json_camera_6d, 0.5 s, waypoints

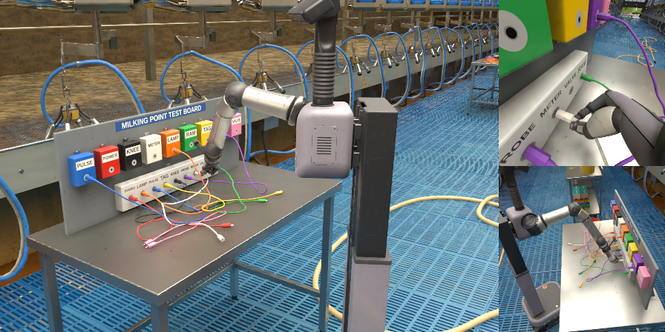R -197 34 2101, -60 66 45, 57 -4 82, 0, tips 12 32 105, 14 45 106, 5 37 54, -8 35 49. Base. Camera 1530, 0 -95 -30
{"arm": {"position": [-0.197, 0.034, 2.101], "rotation": [-0.557, -0.753, 0.349, 0.569, -0.040, 0.821], "gripper": 0.000, "thumb": [0.012, 0.032, 0.105], "index": [0.014, 0.045, 0.106], "middle": [0.005, 0.037, 0.054], "ring": [-0.008, 0.035, 0.049]}, "base": [0.000, 0.000, 0.000]}

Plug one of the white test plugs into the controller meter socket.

{"arm": {"position": [-0.213, 0.029, 2.104], "rotation": [-0.549, -0.761, 0.345, 0.570, -0.039, 0.821], "gripper": 0.000, "thumb": [0.015, 0.052, 0.096], "index": [0.017, 0.023, 0.096], "middle": [0.005, 0.037, 0.053], "ring": [-0.008, 0.036, 0.047]}, "base": [0.000, 0.000, 0.000]}
